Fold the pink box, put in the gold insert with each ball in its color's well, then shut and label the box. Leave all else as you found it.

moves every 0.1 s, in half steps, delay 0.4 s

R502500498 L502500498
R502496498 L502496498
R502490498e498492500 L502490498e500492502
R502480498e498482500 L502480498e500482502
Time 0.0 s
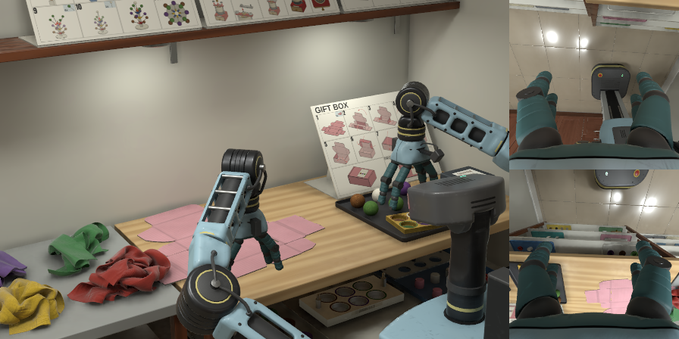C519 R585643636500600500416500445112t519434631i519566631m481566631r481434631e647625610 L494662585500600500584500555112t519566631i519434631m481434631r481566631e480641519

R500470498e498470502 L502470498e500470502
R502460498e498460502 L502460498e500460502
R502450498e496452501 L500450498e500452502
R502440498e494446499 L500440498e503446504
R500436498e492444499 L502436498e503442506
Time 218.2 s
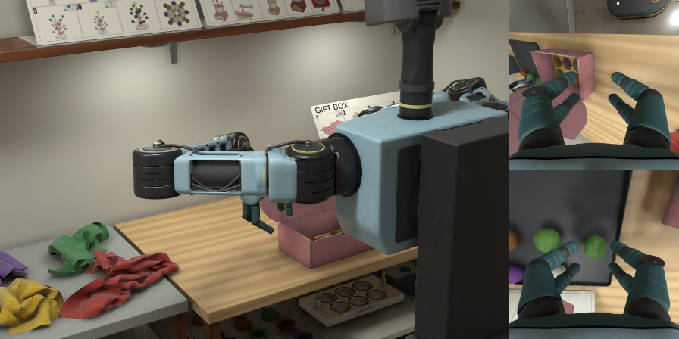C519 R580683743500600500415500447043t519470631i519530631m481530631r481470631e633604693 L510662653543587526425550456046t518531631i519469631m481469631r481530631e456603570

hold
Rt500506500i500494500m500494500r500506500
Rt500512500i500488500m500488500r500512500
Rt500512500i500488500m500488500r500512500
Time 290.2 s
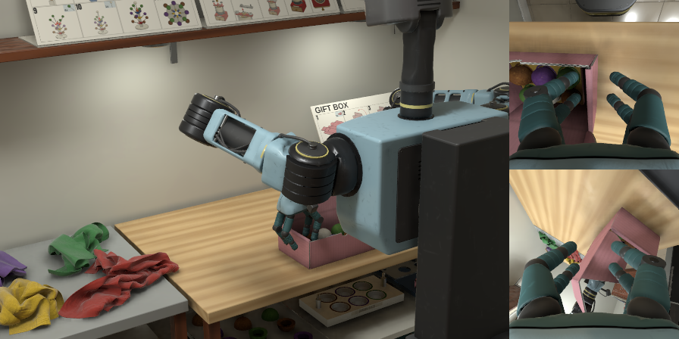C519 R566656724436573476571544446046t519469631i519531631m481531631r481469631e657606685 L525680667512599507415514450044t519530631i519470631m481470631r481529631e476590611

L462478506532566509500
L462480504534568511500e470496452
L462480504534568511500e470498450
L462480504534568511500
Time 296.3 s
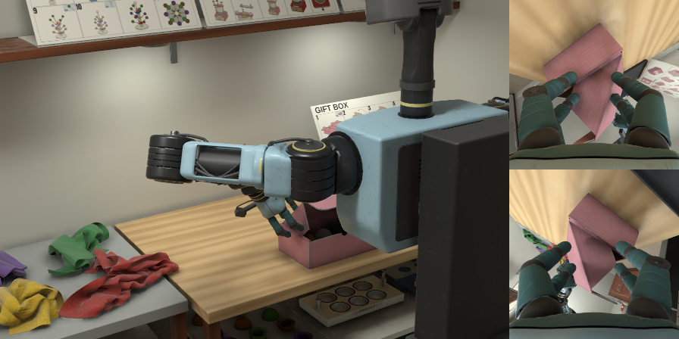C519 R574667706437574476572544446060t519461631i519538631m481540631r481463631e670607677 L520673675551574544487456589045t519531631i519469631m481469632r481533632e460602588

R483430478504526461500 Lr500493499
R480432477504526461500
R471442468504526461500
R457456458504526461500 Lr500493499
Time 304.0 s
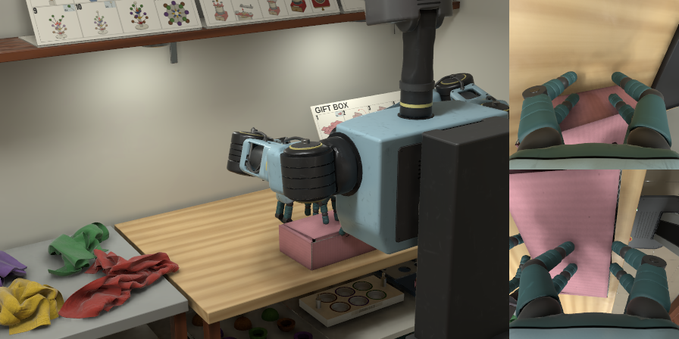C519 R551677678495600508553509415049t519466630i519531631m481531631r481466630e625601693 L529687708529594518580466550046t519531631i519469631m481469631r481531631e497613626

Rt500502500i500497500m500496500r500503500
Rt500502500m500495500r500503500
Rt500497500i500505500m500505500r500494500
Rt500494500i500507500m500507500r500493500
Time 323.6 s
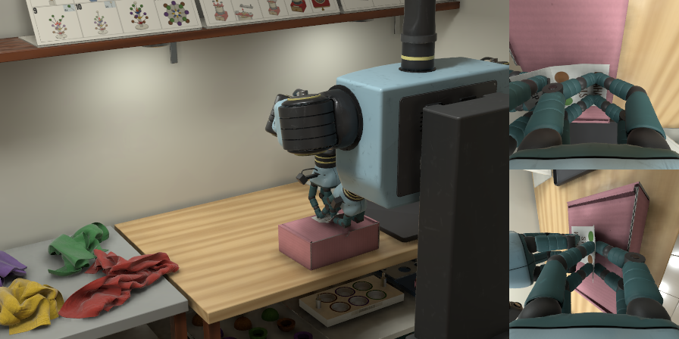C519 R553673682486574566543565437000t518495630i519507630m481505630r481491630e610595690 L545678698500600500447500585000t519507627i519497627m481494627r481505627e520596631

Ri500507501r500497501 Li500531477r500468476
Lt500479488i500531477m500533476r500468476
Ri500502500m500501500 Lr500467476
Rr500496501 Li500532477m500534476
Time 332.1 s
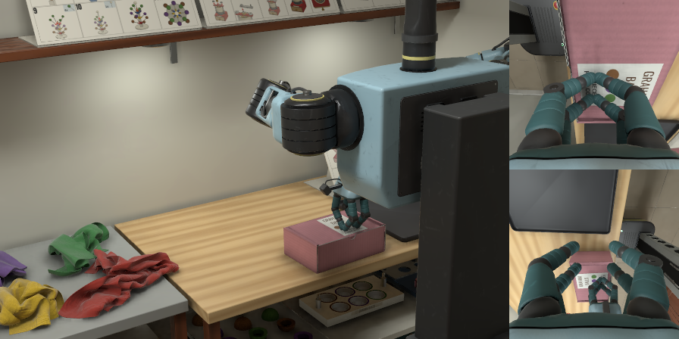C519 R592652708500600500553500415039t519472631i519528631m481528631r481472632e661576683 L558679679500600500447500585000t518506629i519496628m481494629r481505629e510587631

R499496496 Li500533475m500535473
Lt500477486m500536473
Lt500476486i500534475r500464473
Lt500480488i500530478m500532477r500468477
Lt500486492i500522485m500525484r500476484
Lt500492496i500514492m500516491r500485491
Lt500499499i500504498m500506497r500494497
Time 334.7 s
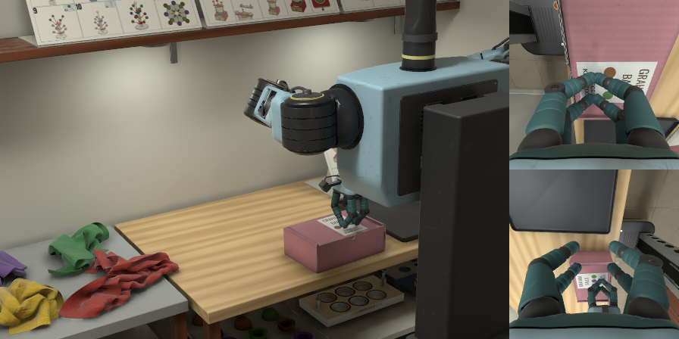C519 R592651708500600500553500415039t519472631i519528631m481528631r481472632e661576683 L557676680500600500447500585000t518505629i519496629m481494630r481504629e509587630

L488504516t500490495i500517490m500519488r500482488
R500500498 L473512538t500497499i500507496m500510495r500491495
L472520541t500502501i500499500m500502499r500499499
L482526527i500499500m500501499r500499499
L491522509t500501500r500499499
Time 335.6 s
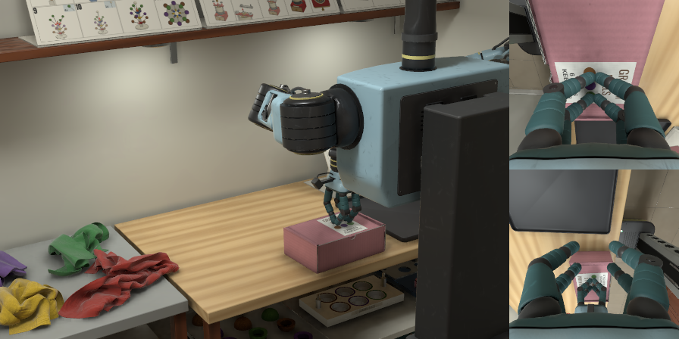C519 R592652708500600500553500415039t519472631i519528631m481528631r481472632e661576683 L553678686500600499447501585000t518508630i519494630m481493631r481506630e511590631

hold
Lr500466474
Li500533475
Lt500477486m500536473
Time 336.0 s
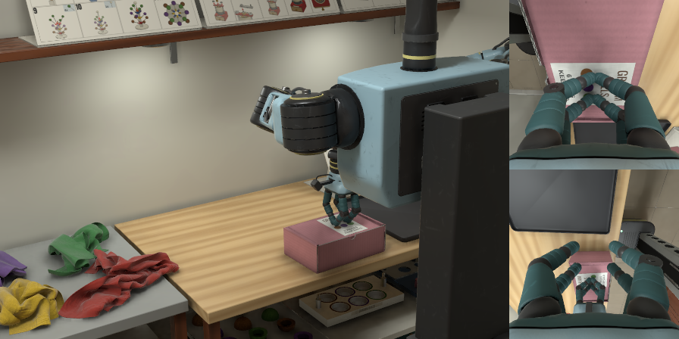C519 R592652707500600500553500415039t519472631i519528631m481528631r481472632e661576683 L553678687500600500447500585000t518506628i519496628m481494629r481504628e512591630

hold
R498500500 Li500533474
Lt501476486i500534474m500537473r500465473
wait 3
L499480496
L499452496
R498498498 L500426498
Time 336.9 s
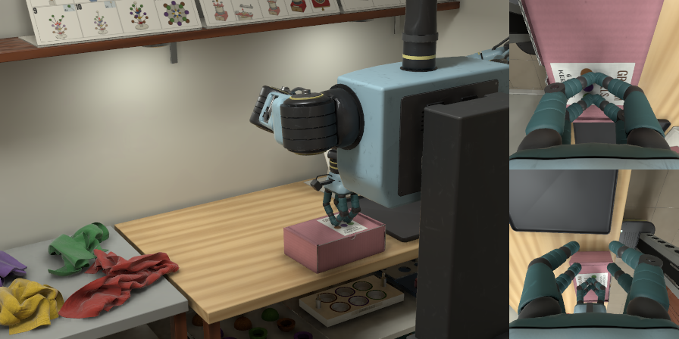C519 R592652708500600500553500415039t519472631i519528631m481528631r481472632e661576683 L553678687500600500447500585000t518505629i519496629m481494629r481503629e511591630

L493416493t500477486
L471428472t500487492i500523484m500525483r500476483
L444446450t500507500i500498498m500500497r500502498
L421462435t500521502i500479502m500480501r500522501
L412470428t500521502i500476502m500478501r500523501
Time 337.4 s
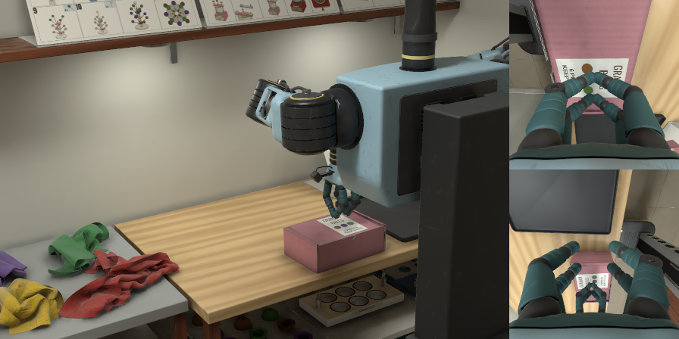C519 R591652708500600500553500415039t519472631i519528631m481528631r481472632e661576683 L553671687500600500447500585000t519505629i519496629m481494630r481504630e509587631

L410472425r500519502
L409472423
L409470423498502500500
L409472423
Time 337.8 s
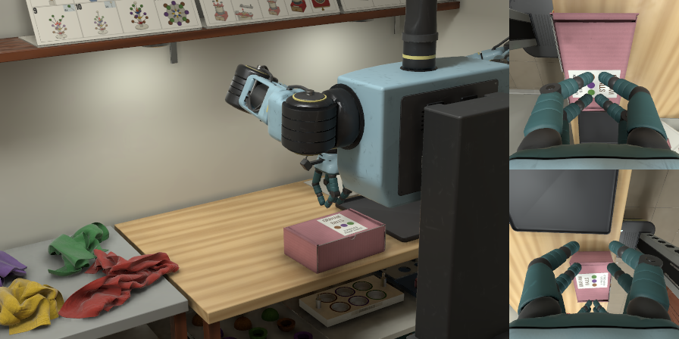C519 R592652708500600500553500415039t519472631i519528631m481528631r481472632e661576683 L546663681500600501447499585005t519513630i519492629m481490630r481509629e499579628

L409472423
L409472423e429472418
L409472423e434470411
L414474428
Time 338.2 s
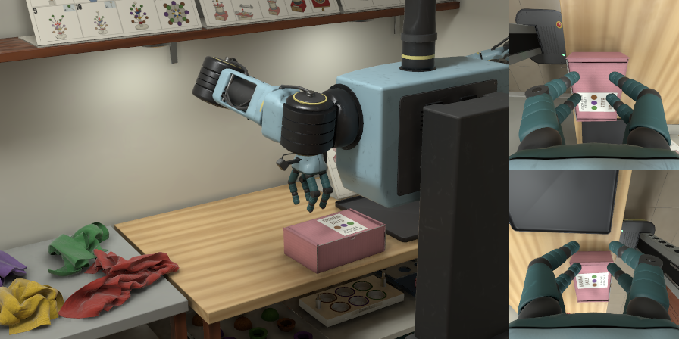C519 R591652708500600500553500415039t519472631i519528631m481528631r481472632e661576683 L530658668500600501447499585039t519528631i519472631m481472631r481527631e483572618

L439482446
L467490469
hold
L497500494498500500500
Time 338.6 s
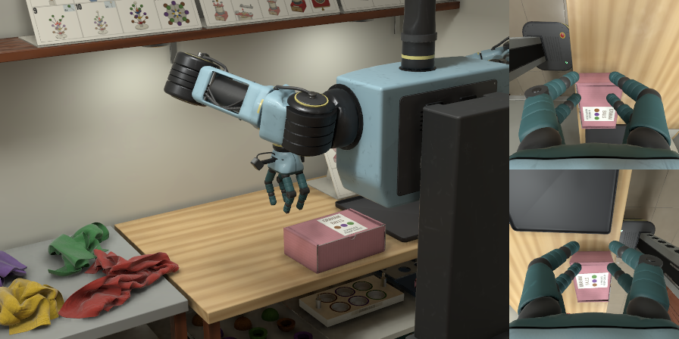C519 R591652708500600500553500415039t519472631i519528631m481528631r481472632e661576683 L516653656500600501448499585040t519528631i519472631m481472631r481528631e471567605

L500500498
hold
hold
hold
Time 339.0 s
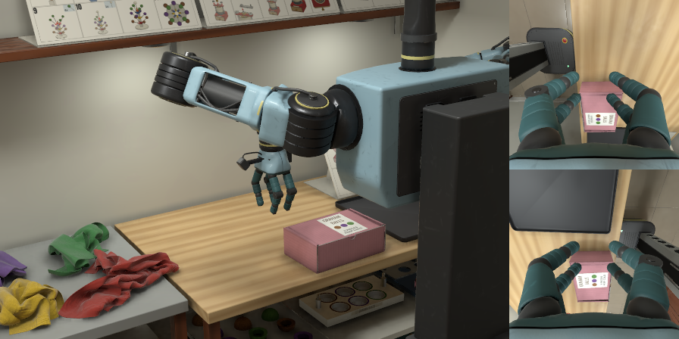C519 R591652708500600500553500415039t519472631i519528631m481528631r481472632e661576683 L510651651500600501448499585040t519528631i519472631m481472631r481528631e466565596

hold
hold
hold
hold
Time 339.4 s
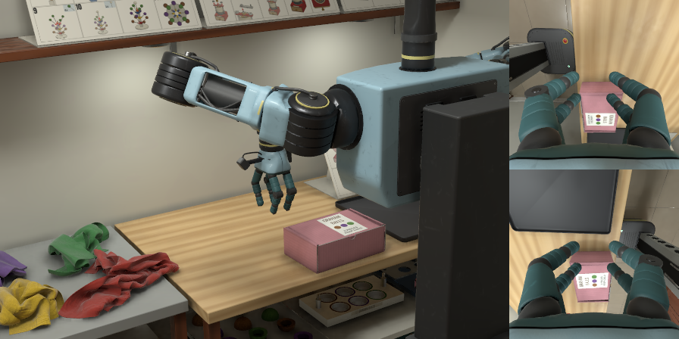C519 R591652708500600500553500415039t519472631i519528631m481528631r481472632e661576683 L510651651500600500448500585040t519528631i519472631m481472631r481528631e466565596

hold
hold
hold
hold
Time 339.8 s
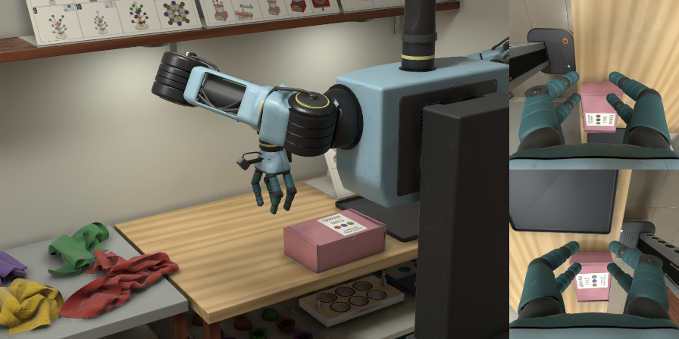C519 R591652708500600500553500415039t519472631i519528631m481528631r481472632e661576683 L510651651500600500448500585040t519528631i519472631m481472631r481528631e466565596

hold
hold
hold
hold
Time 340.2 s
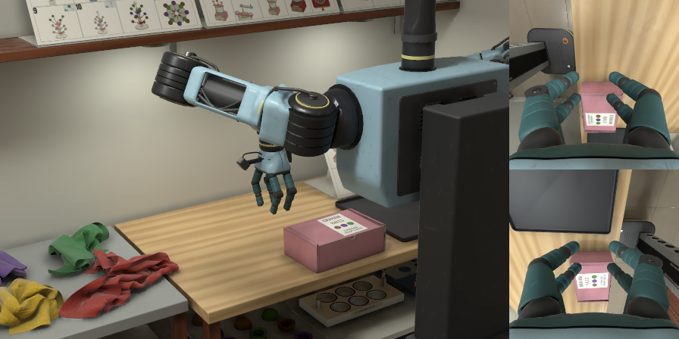C519 R591652708500600500553500415039t519472631i519528631m481528631r481472632e661576683 L510651651500600500448500585040t519528631i519472631m481472631r481528631e466565596

done
